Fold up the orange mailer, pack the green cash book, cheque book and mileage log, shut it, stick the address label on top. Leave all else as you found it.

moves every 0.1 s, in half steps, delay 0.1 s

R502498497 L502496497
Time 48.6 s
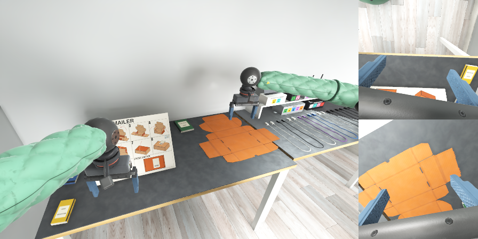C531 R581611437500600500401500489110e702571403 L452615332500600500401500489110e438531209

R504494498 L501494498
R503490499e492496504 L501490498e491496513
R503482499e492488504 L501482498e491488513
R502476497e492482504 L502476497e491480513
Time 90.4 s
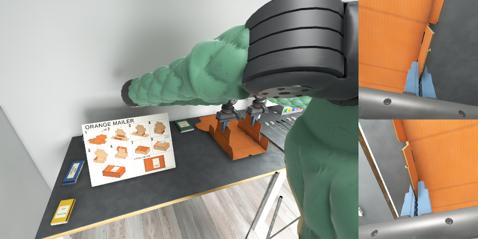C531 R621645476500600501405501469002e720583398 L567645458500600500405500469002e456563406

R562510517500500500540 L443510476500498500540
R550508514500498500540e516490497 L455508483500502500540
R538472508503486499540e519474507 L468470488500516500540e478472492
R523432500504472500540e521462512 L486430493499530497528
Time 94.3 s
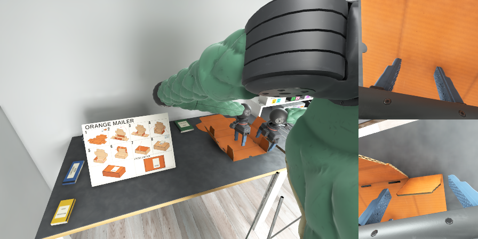C531 R630664452495598517531518407103e742575389 L597669460504599487469514594060e485571422

L506520500
R503496499 L503518499
R499482504 L501520498
R496470511e494486517 L500526496
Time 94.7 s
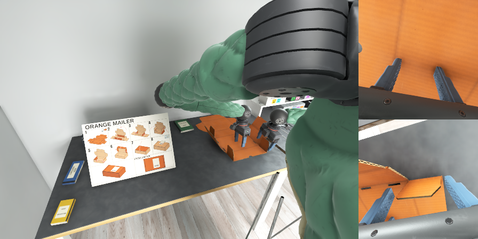C531 R631665452495598517530518406091e742575388 L598672461504599488468513594059e487572422

R493466519e492482521
R491466524
R490466533
R486464544
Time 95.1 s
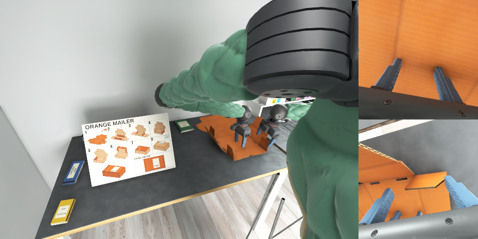C531 R630658455495598517530517406092e741571391 L598672461503599489468511594059e487573422

R481470551
R477476556 L500524494
R479488556
R479498556
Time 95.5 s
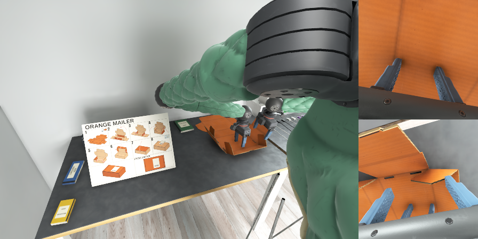C531 R627652464496599516530516406092e737569397 L598672461503599490468511594059e487573423

R481510557
R482520553
R489528541
R492530527 L500516494
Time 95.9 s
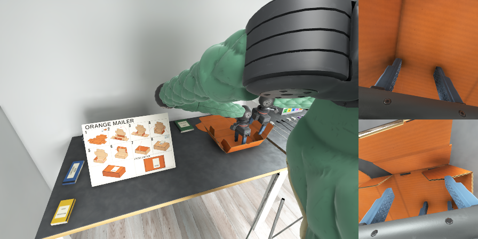C531 R623652476496599515531516406091e729569402 L598672461503599490468511594059e487573423

R498524510 L500480494
L500436494e490474509
L503400493e484458515
R504512489e499506497 L506394485e486458514
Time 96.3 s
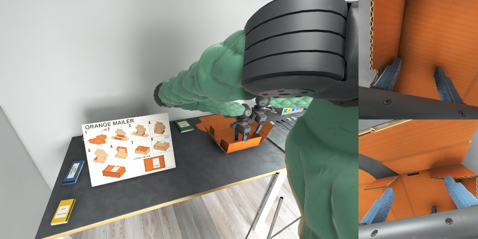C531 R621654481496599515530515406090e726569404 L598668461504599488468513594060e485570423

L513432460
R504514491 L519478443
L514532458
L506566485
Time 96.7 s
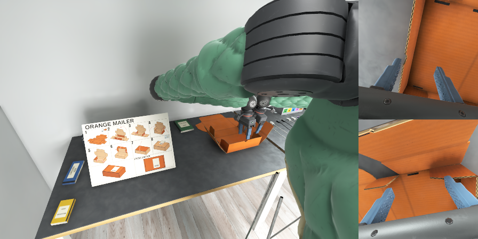C531 R621654480496599516530516406090e726568404 L600653456504599487469513594060e482565424

L499582502
L499576508
L500552506e523522500
L499532502
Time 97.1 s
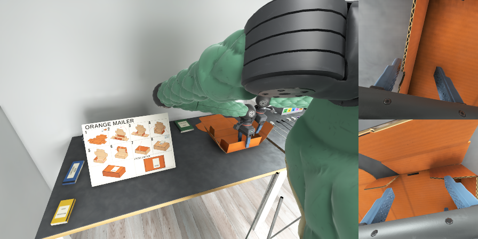C531 R621654481496599515530516406090e726568404 L600669454504599486469514594060e486573422

L500520500
R502510494504500501514 L501522498
R498488506499500502500 L500524500
R494466521494500500500
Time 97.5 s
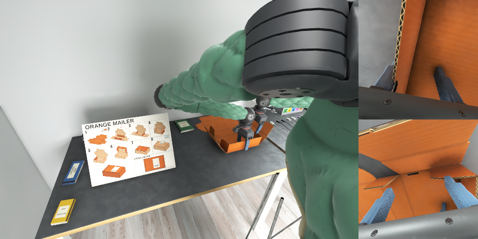C531 R621654480496599516531517406090e726568404 L600672454504599488469512594060e487574422

R487466551484500496500
R480478576473500492500 L501522498
R474486586467500490500
R475496578470502489500
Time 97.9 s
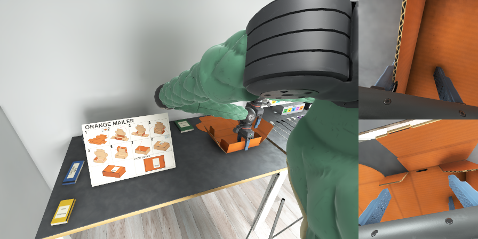C531 R619648490499600504531504405104e716565412 L600672454503599489468511594059e487574422

R484522549479502492500
R496552518487500495500
R506574500493500497500e439530503
R505572498494500498500
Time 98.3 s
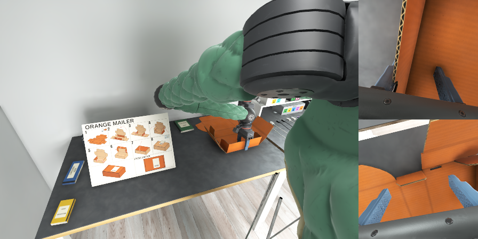C531 R615652502504599487530487406104e696566419 L600672454503599489468511594059e487574422

R501546496
R501516498
hold
hold
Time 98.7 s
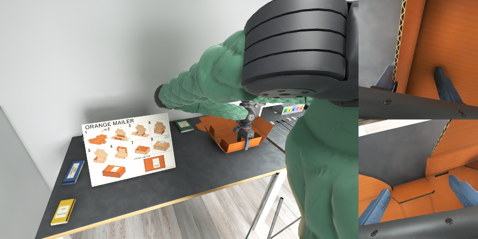C531 R615664502505598483530483406104e690569418 L600672454503599490468511594059e487573422

R499500502500498500488
R497504507500496500500
R496504505
R500498500
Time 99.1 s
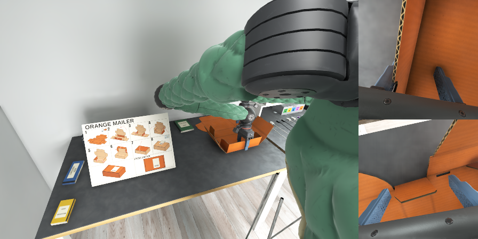C531 R615665503506598484531483407104e688569419 L600672454503599490468511594059e487573422

R503484493
R507470486
R510464480
R509464476
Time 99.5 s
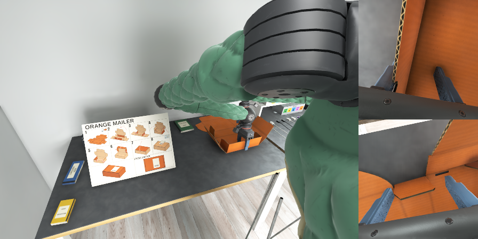C531 R615662502506599484532483407092e690569419 L600672454503599490468511594059e487573422

R511464466
R512466456
R513474447500500500500e540492491
R515484444500500500493
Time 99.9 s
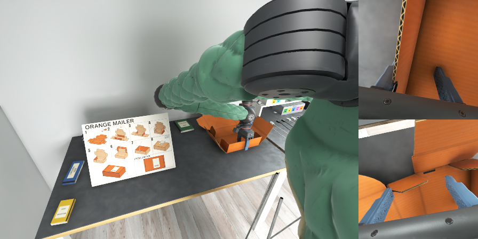C531 R617654496506599485532484407093e700566417 L600672454503599490468511594059e487573422

R519496443502500501500
R521510444504500501469
R518524451509500504500
R515532461513498505483
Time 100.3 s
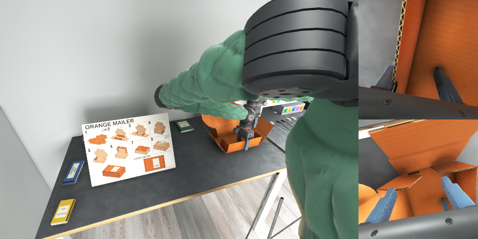C531 R620652485504599490532489406069e712566413 L600672454503599490468511594059e487573422

R514532467513492505500
R512528474509488505500
R504524482505498504500
R499520491500510500500
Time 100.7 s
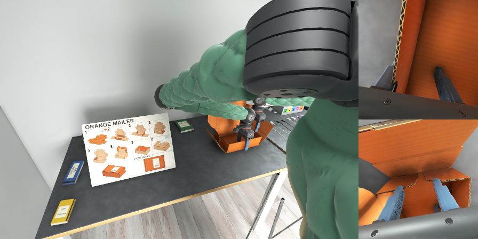C531 R622656479501600500536499407052e721568407 L600672454503599490468511594059e487573422

R497524490498514499500
R499528491498512499500 L501514498494502498505
R503530493 L501480498494500498500
L503440499
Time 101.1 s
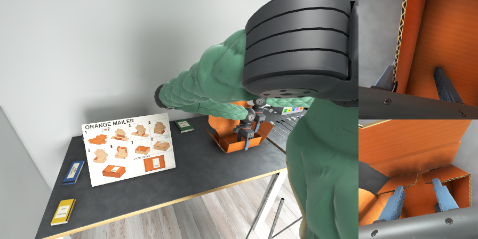C531 R622656478500600502530501405051e721569407 L600672454503599489468511594061e487573422

L504408501496498499500
L499400497498496499491e484456515
R505528493 L484420498500484500500
L470444501501472498500
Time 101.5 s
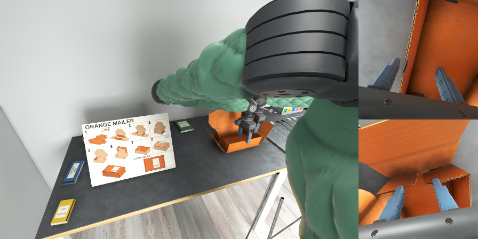C531 R622656478500600501529501404050e721569407 L600657454504599488467513593064e483567424

L458456504501466498500
L454460504501462498500
L452464501500462500500
L454464502500462500500
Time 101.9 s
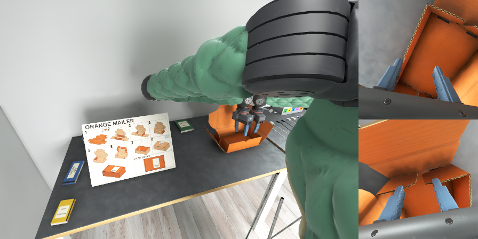C531 R622656478500600501529501404050e721569407 L592646455508599490446513583055e472562419

L450466503502460501500
L449472498503462499500
L446478495503462499500
L446484490503464499500e454484468
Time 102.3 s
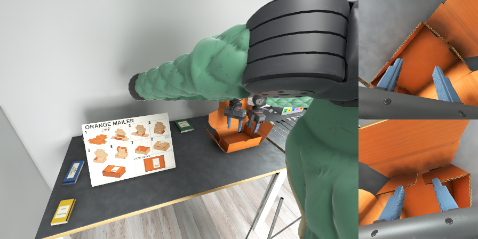C531 R622656478500600501529501404050e721569407 L581640456511599494424512564055e461559412

L442488489502462501500
L438492488500462500500
L437492485501462498500
L435494484503462499500
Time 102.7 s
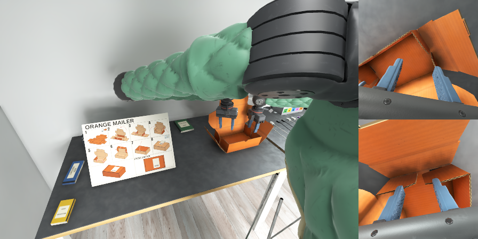C531 R622656478500600501529501404050e721570407 L568637454513599498410512541055e450556404

L440494484502462501500
L437494485502462501500
L437498485503464499500
L433500486503462499500e458476452
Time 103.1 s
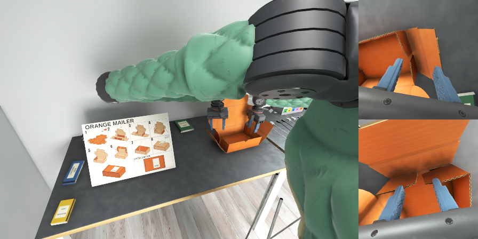C531 R622656478500600501529501404050e721570407 L556636451513599503402512517055e439552393

L429506484501462498500e460472453
L428508486500462500500
L435516486502464501500
L445526488502468501500
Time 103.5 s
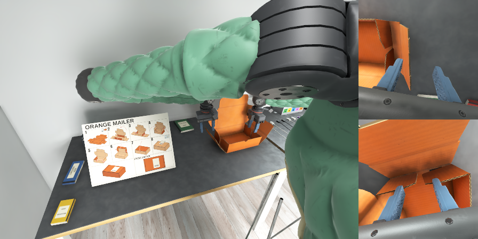C531 R622656478500600501529501404050e721569406 L539638448512599508402513486055e429546381

L467550492500476500500
L491568497500486500500
L501548498
L503516499502498501500
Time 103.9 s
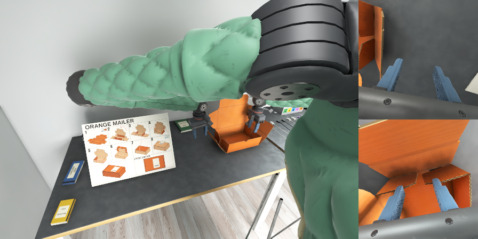C531 R622656478500600501529501404050e721570406 L531646446511599510406514469055e427548376

hold
hold
R504530495 L523492507502500501500
R504532495 L545490517506500502500
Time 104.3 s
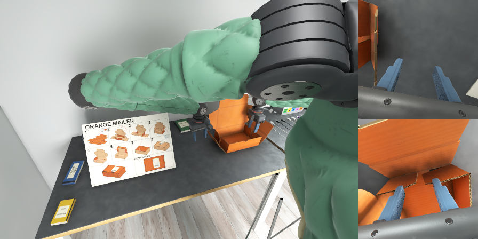C531 R622656478500600501529501404050e721569406 L531650446510599511407514467055e428549376

L559490524513500505500
L564490528521498508500e539532544
L571490533525496507500
L572490535525496507500
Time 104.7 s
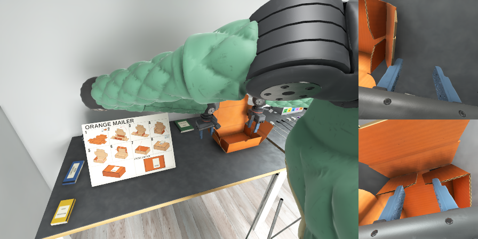C531 R622656478500600501529501404050e721570406 L542648451507598520406514468055e434555383

L574494536526498505500
L574498536526498505500
L563504530524496505500
L552516526524496505500
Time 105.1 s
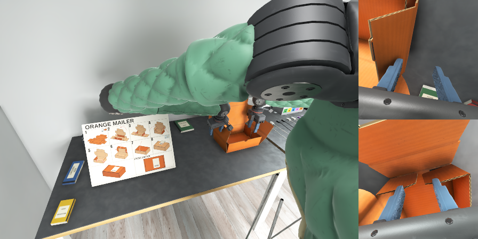C531 R622656478500600501529501404050e721570407 L557647459503593537406515468055e444564392

L544528525522496504500e545540523
L541534522516498502500
L532538516509500504500
L522544508504500508500
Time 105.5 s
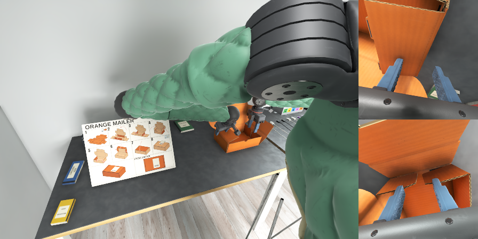C531 R622656478500600502529501404050e721570407 L567652464499586551407518468055e453573396

L509538504496500516500
L501532498491500524494
L494532498492500522500
L493534495496500516486e526510516
